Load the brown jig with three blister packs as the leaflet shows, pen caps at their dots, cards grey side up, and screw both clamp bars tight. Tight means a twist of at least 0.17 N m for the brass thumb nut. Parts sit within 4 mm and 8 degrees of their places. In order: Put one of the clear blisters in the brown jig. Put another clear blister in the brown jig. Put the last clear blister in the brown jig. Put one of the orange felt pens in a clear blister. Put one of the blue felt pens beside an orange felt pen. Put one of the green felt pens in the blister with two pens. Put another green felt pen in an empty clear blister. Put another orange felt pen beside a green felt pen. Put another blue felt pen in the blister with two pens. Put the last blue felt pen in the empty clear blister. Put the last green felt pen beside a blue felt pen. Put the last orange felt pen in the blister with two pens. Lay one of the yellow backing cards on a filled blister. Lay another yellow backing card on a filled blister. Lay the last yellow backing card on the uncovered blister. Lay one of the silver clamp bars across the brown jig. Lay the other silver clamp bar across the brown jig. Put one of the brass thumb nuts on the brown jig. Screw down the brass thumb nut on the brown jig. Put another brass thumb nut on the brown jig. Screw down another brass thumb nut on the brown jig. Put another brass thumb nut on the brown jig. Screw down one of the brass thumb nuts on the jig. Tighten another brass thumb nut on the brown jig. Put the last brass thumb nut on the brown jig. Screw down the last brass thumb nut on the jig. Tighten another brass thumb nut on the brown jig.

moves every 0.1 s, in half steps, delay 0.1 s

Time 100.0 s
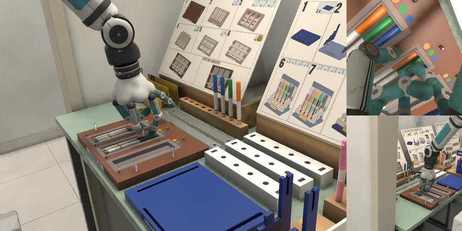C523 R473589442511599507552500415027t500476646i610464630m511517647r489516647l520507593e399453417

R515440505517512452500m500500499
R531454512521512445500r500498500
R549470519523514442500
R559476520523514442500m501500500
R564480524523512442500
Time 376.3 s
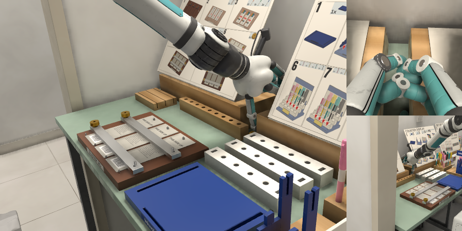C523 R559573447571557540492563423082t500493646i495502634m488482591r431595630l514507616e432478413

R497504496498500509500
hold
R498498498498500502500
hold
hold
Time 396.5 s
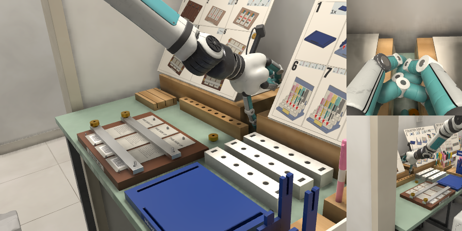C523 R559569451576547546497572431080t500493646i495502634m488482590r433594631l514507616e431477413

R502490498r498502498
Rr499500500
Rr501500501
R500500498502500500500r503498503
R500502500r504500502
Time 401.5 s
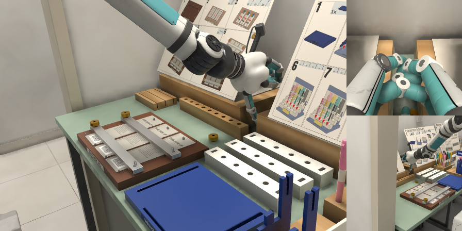C523 R559568451576546546498572431077t500493646i495502634m488482590r438591635l514507616e431477413

R497502496500498500500r491504494
R498502498502498500500r490503494
R498500498502498502500r491502495
R498498500503500504500r498501499
R498494502505500503500r503500501
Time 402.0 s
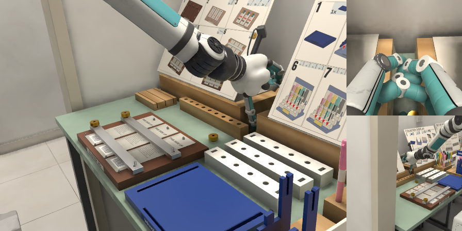C523 R559569450575546547497573432083t500493646i495502634m488482590r427595628l514507616e432478413

R498494502507500503500r503502500
R498494500507500503500
Rr502500501
hold
Rr502498502
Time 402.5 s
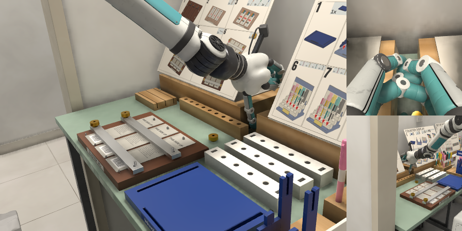C523 R559569451574546549495576436083t500493646i495502634m488482590r430596628l514507616e432478412

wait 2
R498502498
R495508497498500498500
R493510495
R493510495498500498500
R495506497497500496500
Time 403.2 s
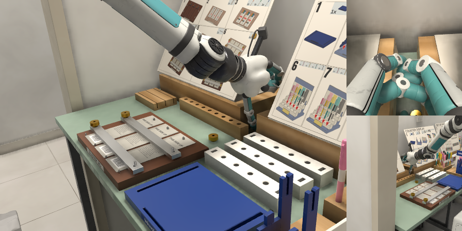C523 R558570451574546549496576435081t500493646i495502634m488482590r431595630l514507616e432478412

R498502498495500497500
R500502498493500497500
R500500498495500495500r501501500
R500500498495500495500r502502499
Rr503503499
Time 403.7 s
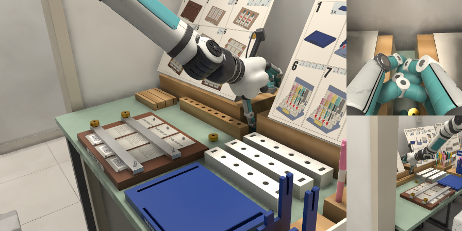C523 R558571450575546547497573432080t500493646i495502634m488482590r431593631l514507616e432478413

R500496500r503504499
R500492498r503505499
R500490498r502505498
R500490498r501502499
R500490498r501500500
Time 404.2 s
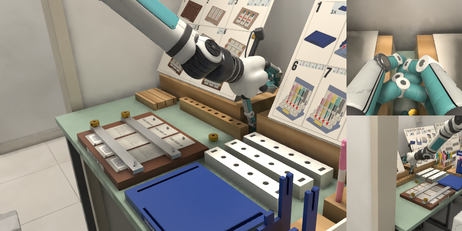C523 R558571450576546546497572431081t500493646i495502634m488482590r432596630l514507616e431478413

R499490496498498498500r500498501
R499490496r500497502
R500490498r501496502
R500490500
R500490500497500496500r503499501
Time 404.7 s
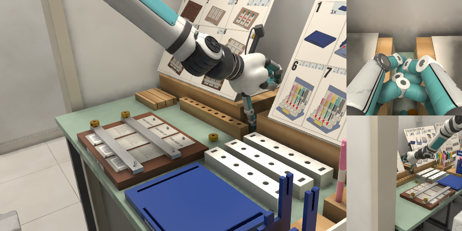C523 R558569450576546546498572431080t500493646i495502634m488482590r431592631l514507616e431477413

R500492498495500497500r501503499
R498492498495498497500r499506497
R500492498495498497500r501507497
R499494496493500495500r502508496
R501494496493500495500r504507497
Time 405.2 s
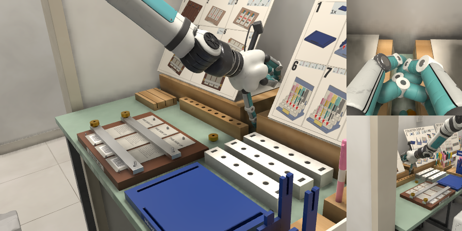C523 R558567450576546545500570429081t500493646i495502634m488482590r430593630l514507616e430476413

R501494494493498495500r507506499
R502498489r509504501
R505498487r509504501
R507500486r509504501
R507500486r509503502
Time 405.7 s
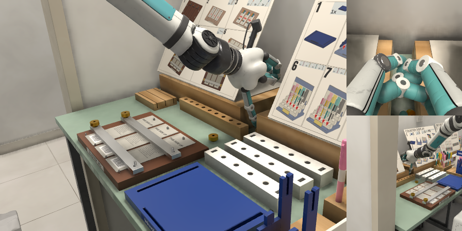C523 R558566450577547543499569428082t500493646i495502634m488482590r430594629l514507616e429475414

Rr510503502
Rr510503502
hold
Rr510503502
Rr509504502
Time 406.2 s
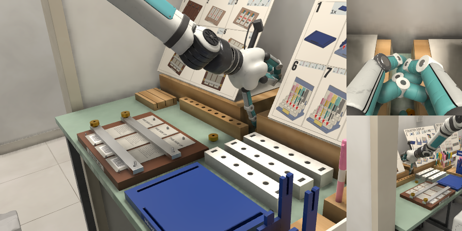C523 R558566450577547543498569428081t500493646i495502634m488482590r430593630l514507616e429475413

R503498493r508505501
R502500498r508505500
R500502500497496495500r507506499
R502502498502496498500r508505500
R501502496504496497500
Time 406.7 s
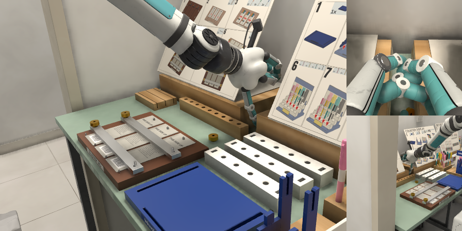C523 R558566450577547543498569427080t500493646i495502634m488482590r433594631l514507616e429475414

R501502496502498498500r504502500
R501504496502498498500r501500500
R502504498504498497500r498498500
R501504496502498500500r494497499
R500502498502498500500r491498497
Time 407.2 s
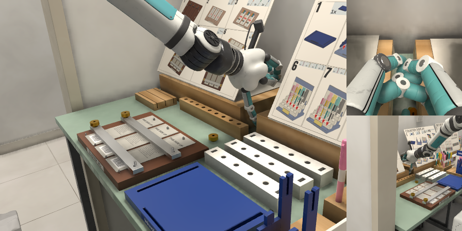C523 R558567450576547545497571430079t500493646i495502634m488482590r435593632l514507616e430476413

Rr492500497
R498500500502498500500r499502498
Rr503503500
R498500498502500500500
R498500498502500502500
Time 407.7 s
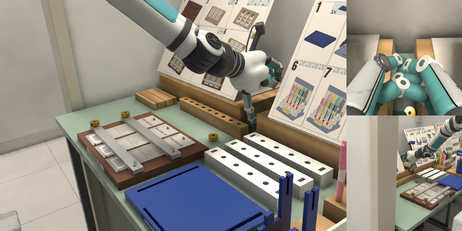C523 R558568450575546547498572431082t500493646i495502634m488482590r429593629l514507616e430476413

R498502500502500502500r501500500
R498502500502500502500r502500501
Rr502499501
R498500498502500500500r503499502
R498502500504500501500
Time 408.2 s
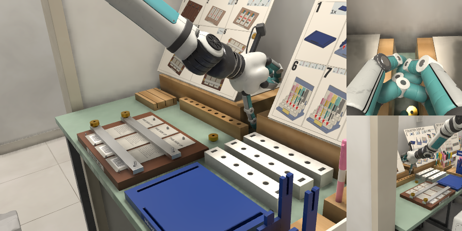C523 R558568450575547547497574432081t500493646i495502634m488482590r431594630l514507616e431477413

Rr501500500
Rr499501499
Rr498501498
hold
hold
R500502502502500502500r499501499
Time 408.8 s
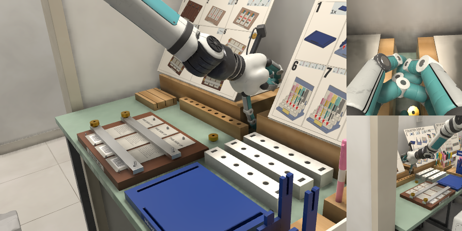C523 R558569450574546548497575434081t500493646i495502634m488482590r432594630l514507616e431477412

R503506504504500501500
R502510502
R500510500500500500500
R500506498496500499500
R500502498495500497500
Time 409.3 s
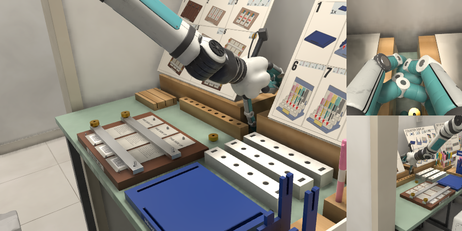C523 R559571451574546549496576435081t500493646i495502634m488482590r431594630l514507616e432479412

R500500498495500495500r500502499
R500500498493500495500
R500498498495500495500r501504498
R500496498497500496500r502504498
R500496498497500496500r503503499
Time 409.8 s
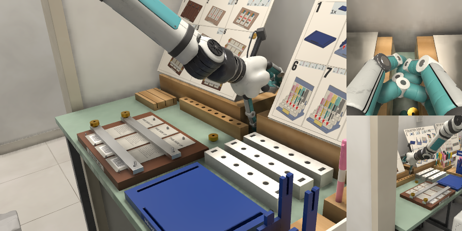C523 R559571451576546546498573431081t500493646i495502634m488482590r431594630l514507616e432478413

R500494498
R500490498497498496500r503501501
R499486496495498497500
R499486496
R499486496495500497500r503501501
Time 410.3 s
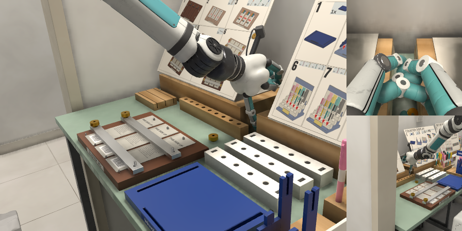C523 R559569451576546546499571430081t500493646i495502634m488482590r431594630l514507616e431478413

R501486496493500495500r504501501
R501486496491498494500r505501501
R501488494491498494500
R503490493491498494500r508502501
Rr508505500
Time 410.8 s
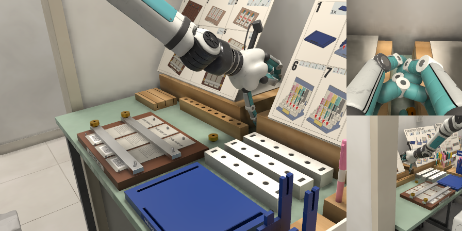C523 R559567451578546543500568427080t500493646i495502634m488482590r433592631l514507616e430476414

Rr501503499
Rr495502497
R498498498500498500500r491500496
R498496498r489499495
R500492498500500498500r496500499
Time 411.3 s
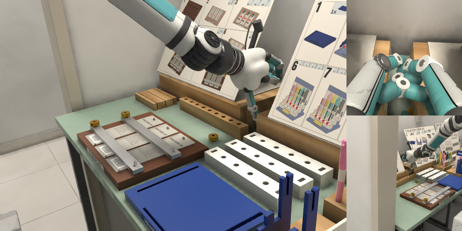C523 R559566450577546543501567426082t500493646i495502634m488482590r431595629l514507616e430476414

R500492498r501501500
R500492498
Rr503500501
hold
R498496498r501500500
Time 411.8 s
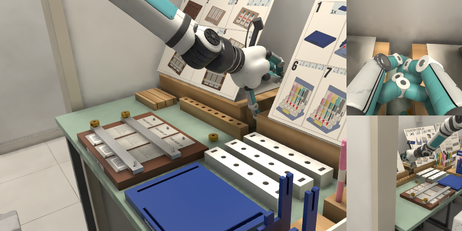C523 R560565450578546543502567425082t500493646i495502634m488482590r430595629l514507616e429475414

hold
hold
hold
R501500504505500503500
R506502509509500506500
R511508512507500505500
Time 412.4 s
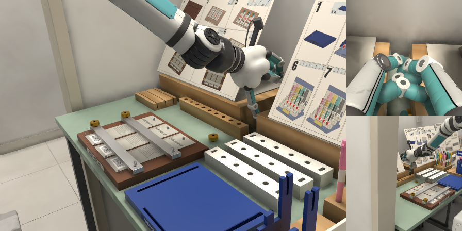C523 R560565450578546543501568426081t500493646i495502634m488482590r431594630l514507616e430476414

R515514511505500503500
R517518511
R516516509
R509512506495500497500
R504506499491500494500
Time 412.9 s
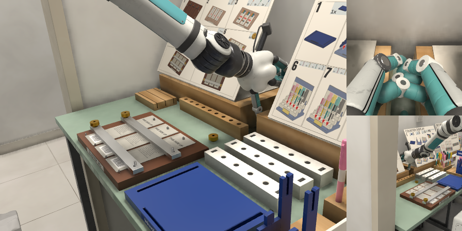C523 R564569453576546545499571429081t500493646i495502634m488482590r431594630l514507616e434481415

R501502494491500494500
R502502491495500495500
R498500490
R492498489
R488496490
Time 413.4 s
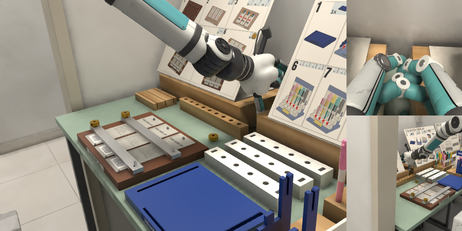C523 R565571452578546543502566425081t500493646i495502634m488482590r432594630l514507616e434482415

R488498490r499502499
R488500492
R488498492
R488498492r500499500
R488498492
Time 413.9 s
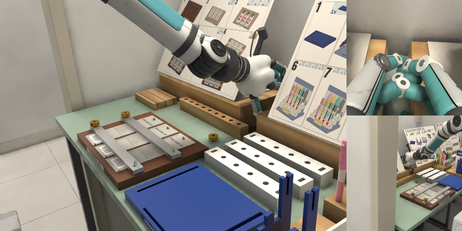C523 R562571450578546543502566425081t500493646i495502634m488482590r431595630l514507616e433480414

R489498494
R489498494r501499501
R488498492500500502500r500501500
R490498492503500504500r500501499
R495500495499500506500
